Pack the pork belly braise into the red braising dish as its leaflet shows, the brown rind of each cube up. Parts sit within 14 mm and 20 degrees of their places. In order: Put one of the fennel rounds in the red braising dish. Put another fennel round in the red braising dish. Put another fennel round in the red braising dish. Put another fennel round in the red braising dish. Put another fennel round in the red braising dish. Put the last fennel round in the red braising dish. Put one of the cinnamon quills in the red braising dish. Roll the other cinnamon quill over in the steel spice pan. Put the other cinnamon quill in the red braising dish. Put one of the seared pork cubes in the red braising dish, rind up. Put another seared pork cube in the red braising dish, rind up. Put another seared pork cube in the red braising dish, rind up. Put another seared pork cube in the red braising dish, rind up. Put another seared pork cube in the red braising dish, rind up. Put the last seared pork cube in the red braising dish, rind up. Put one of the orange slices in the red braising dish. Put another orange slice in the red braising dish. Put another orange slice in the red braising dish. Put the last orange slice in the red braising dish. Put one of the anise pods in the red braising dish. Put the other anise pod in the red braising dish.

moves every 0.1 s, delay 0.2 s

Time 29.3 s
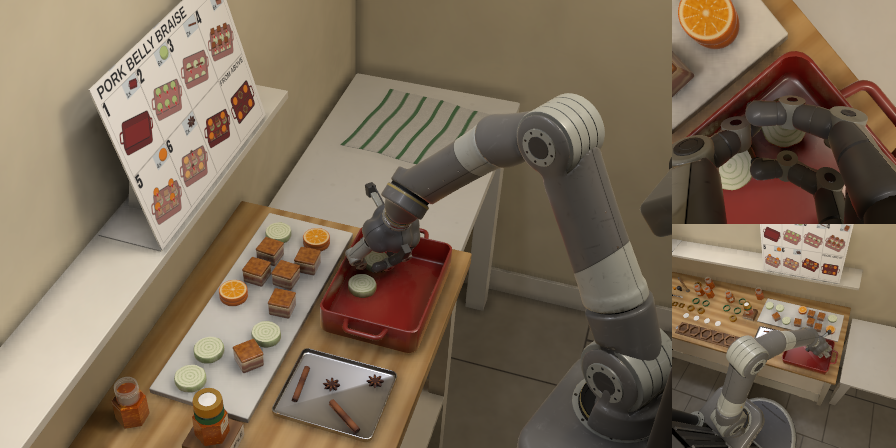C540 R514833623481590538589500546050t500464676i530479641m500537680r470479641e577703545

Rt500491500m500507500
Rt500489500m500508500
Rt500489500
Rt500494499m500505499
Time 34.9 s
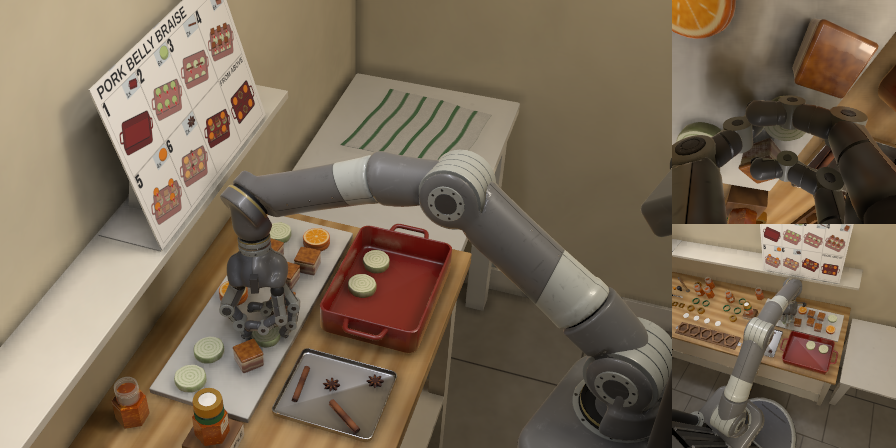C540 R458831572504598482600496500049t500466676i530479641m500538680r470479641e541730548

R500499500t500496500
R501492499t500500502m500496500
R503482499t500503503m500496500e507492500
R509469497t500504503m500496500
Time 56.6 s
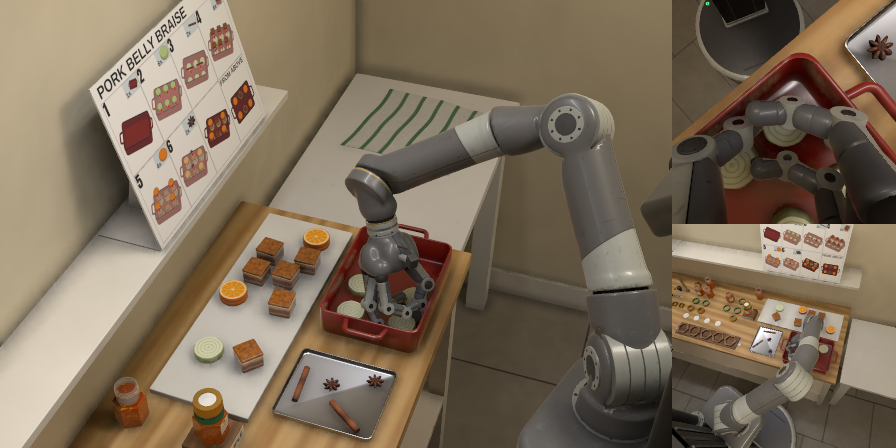C540 R525833580520590462411500454048t500466677i530479641m500537680r470479641e593723578

Rt500490500m500508500
Rt500489500m500509501
Rt500489500m500509501
R500500500500501500500t500490499m500506499
Rt500490499m500502499
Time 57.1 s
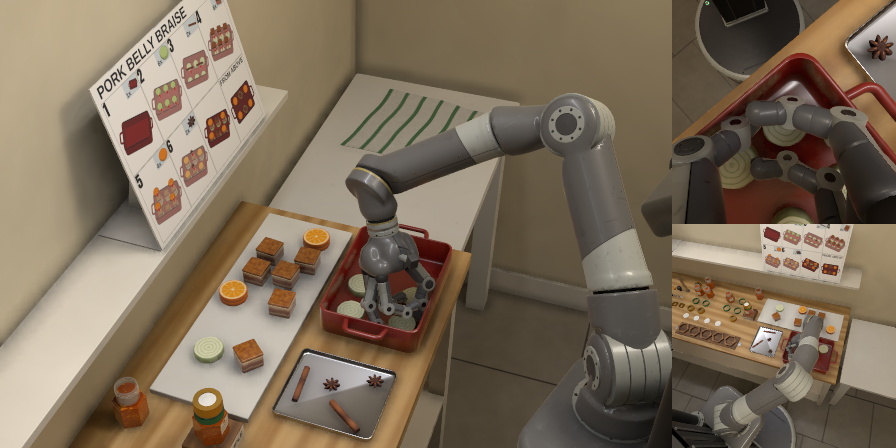C540 R525833580520591463411500454057t500461677i530479641m500542681r470479641e593722578

Rt500490499m500500499
Rt500489500
hold
Rt500490502m500499500
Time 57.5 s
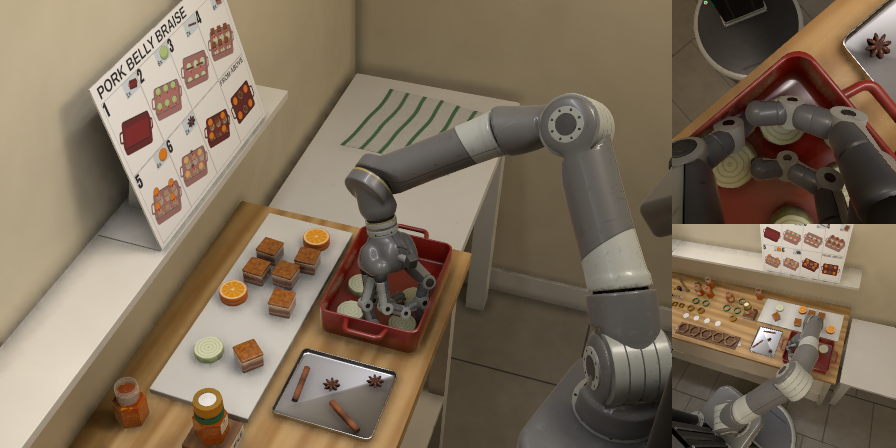C540 R524833580519591463411500454067t500456675i530479641m500546680r470479641e593722578

Rt500493502
Rt500495503
Rt500496503
R503499500t500497502
R503490499
R502479499t500495499
R499464498501501500500t500494498e507485487
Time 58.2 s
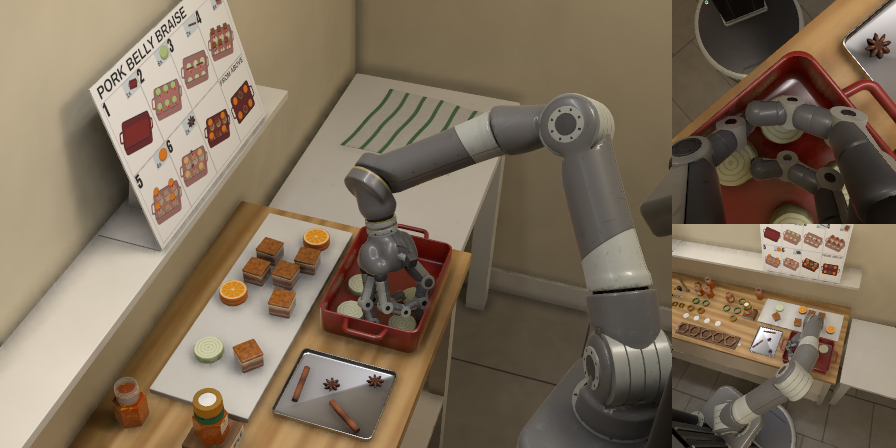C540 R524832580519591463411500454065t500457678i530479641m500546680r470479641e593722578

R493457496502501501500t500495498e506482483
R477465491506501503500t500495497e496484482
R459478486509501505500t500501499m500500499
R448488483511501506500t500503500m500501499
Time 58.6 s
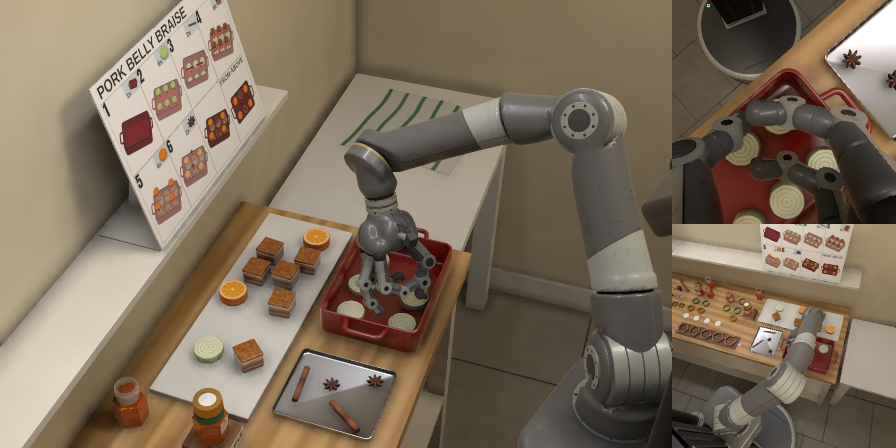C540 R522817579517592465411500455069t500453676i530479641m500546680r470479641e595716573

R447494482513502507500t500504501m500501499
R446497482515502508500m500501499
R446497482516502509500t500502500
R446497482516502509500e475497483
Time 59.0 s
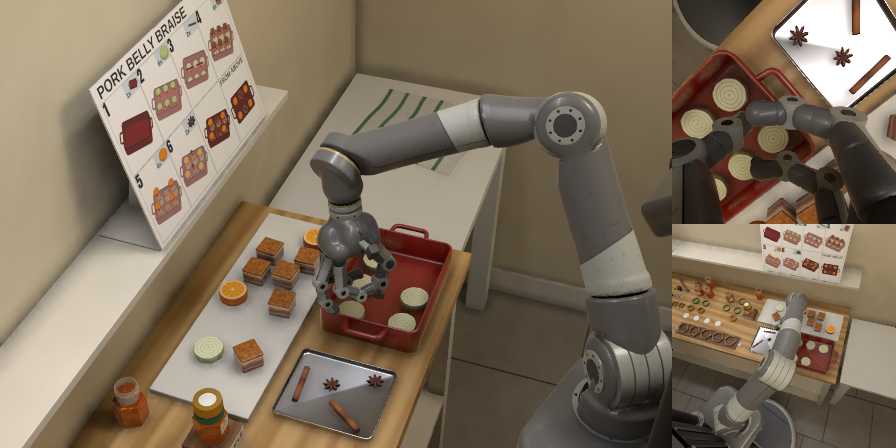C540 R499812572508598482410500457067t500455676i530479641m500546679r470479641e586713566

R446497482516502510500t500501500
R446498482516502510500
R446497481517501509500
R446497481516501508500
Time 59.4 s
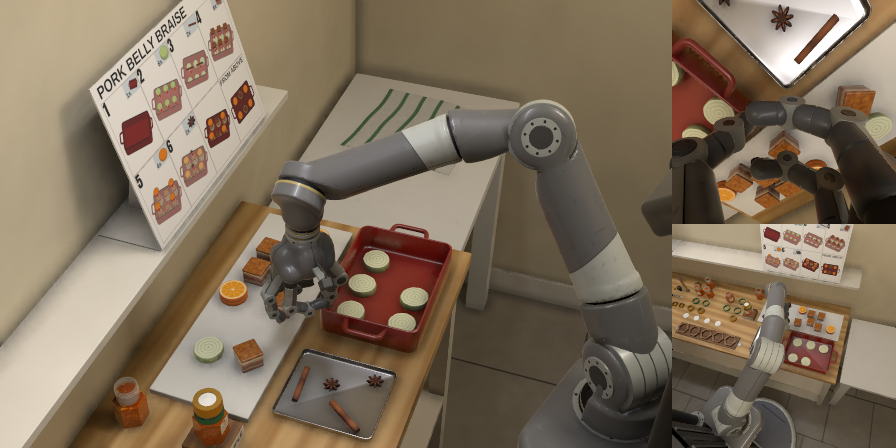C540 R475811565496600506409498459066t500457676i530479641m500546679r470479641e574712558

R446498482515501508500
R448498484513501508500e464515479
R453498485511501506500e467517481
R464499489508500505500
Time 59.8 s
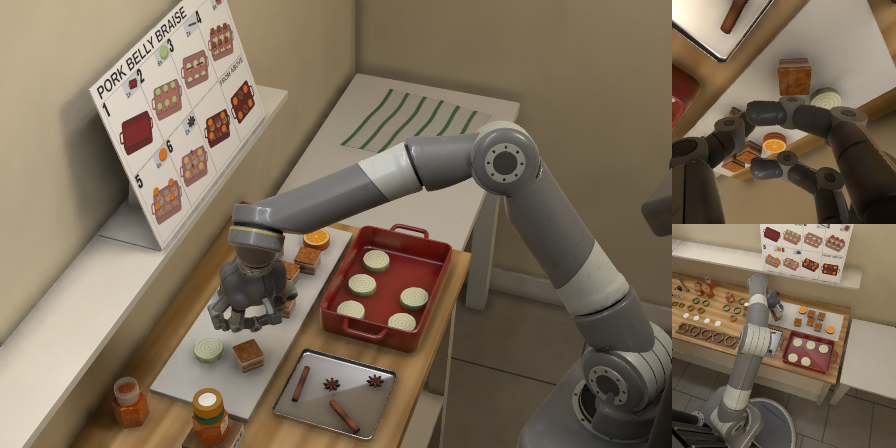C540 R451810558486595528408498461066t500457676i530479641m500546679r470479641e558715548

R475499492506500503500
R488499497
hold
hold
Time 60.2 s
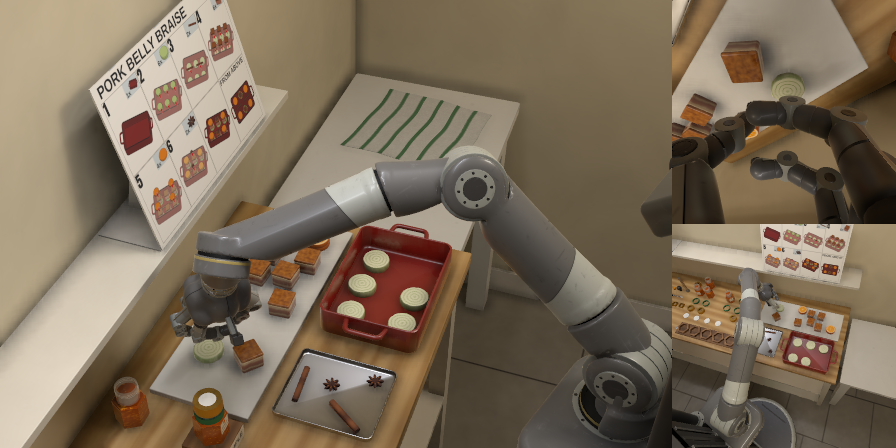C540 R437809553482591537408497461066t500457676i530479641m500547679r470479641e545721541

hold
R498509504500500501500
R496520509
R494531514500499501500
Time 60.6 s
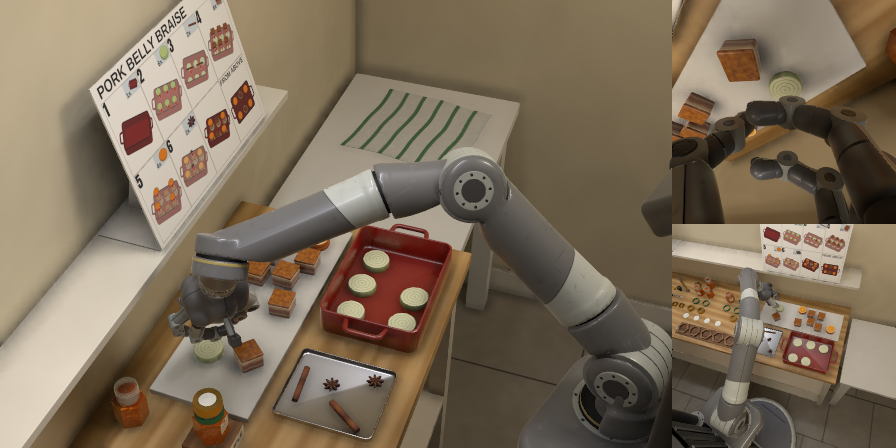C540 R437809554481591538408497461066t500457676i530479641m500547679r470479641e545722540

R492535514
R494534511
R496529507e493514508
R499521503e496510507
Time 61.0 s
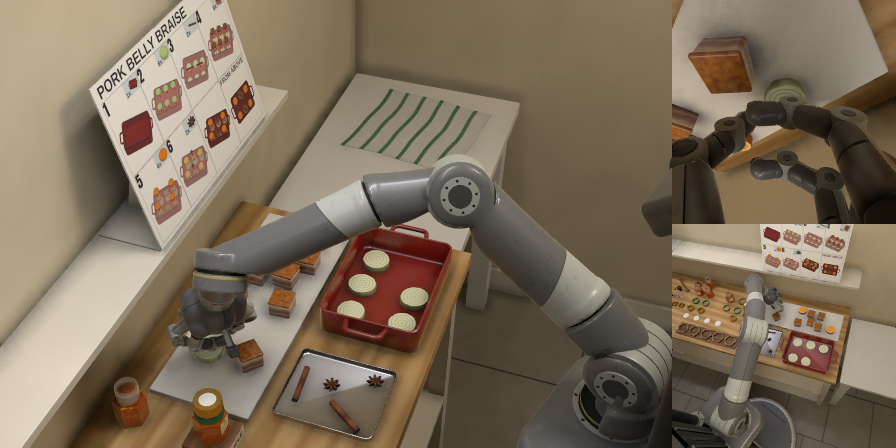C540 R434823559480591537408496461066t500457676i530479641m500547679r470479641e541727543

R500514501500500501500
R500507500
R500502500
hold
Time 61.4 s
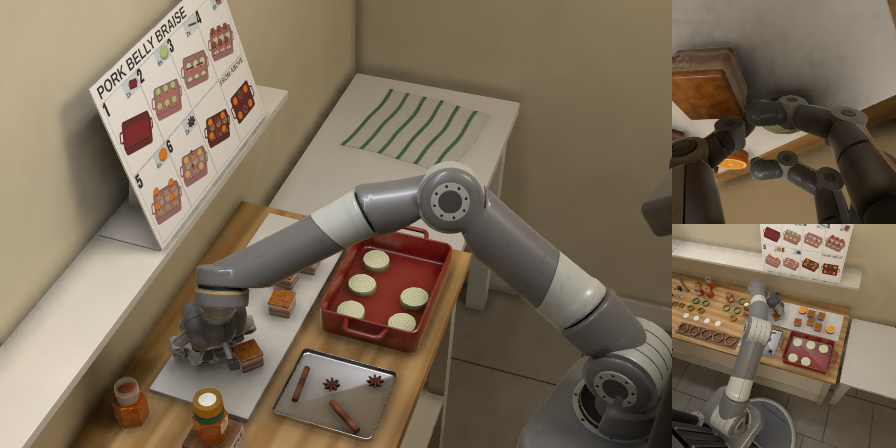C540 R433831561479590538408495461066t500457676i530479641m500547679r470479641e539732546

hold
Rm500493500
Rt500509500m500495501
Rt500510500
Rt500511500m500495501
Rt500511499m500494500
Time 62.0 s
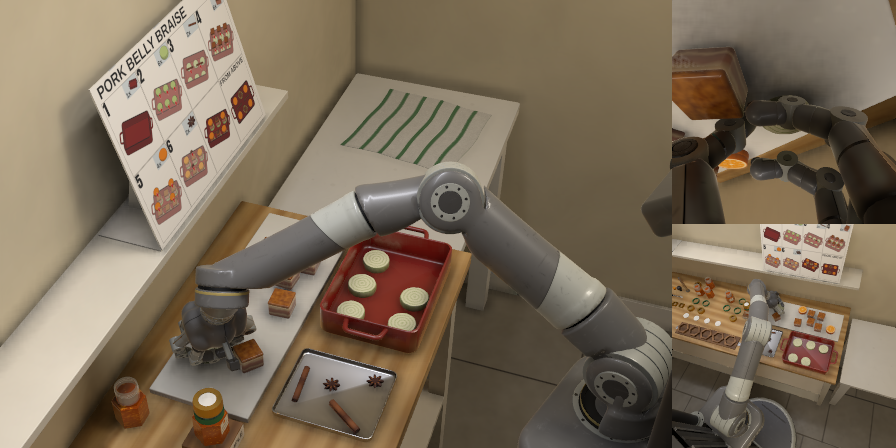C540 R434831561480590538408496461059t500459676i530479641m500542679r470479641e539732546

Rt500510499m500494500
Rt500507499m500494500
Rt500503499
Rt500499499
Rt500495499m500494500
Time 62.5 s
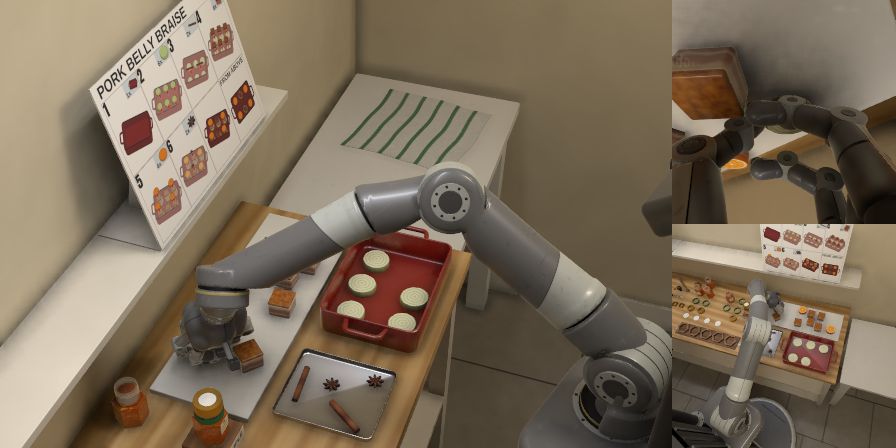C540 R433831561479590538408496461049t500467676i530479641m500540680r470479641e539732546

R500502500t500493499
Rt500492500
Rt500493500
Rt500495501m500497500
R501496500t500499502m500496500
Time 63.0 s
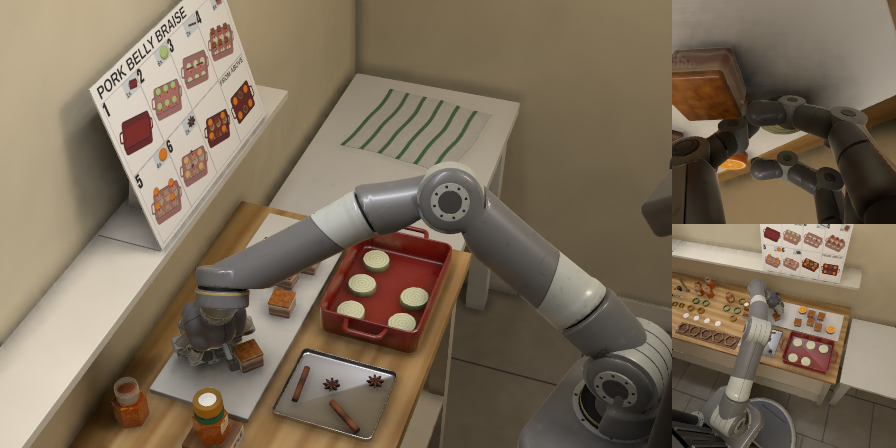C540 R433831561479590538408495460051t500461675i530479641m500536680r470479641e539732546

R501487500t500504503
R501472501t500506502m500497500
R502459501500501500500t500504500
R514460507500506500500
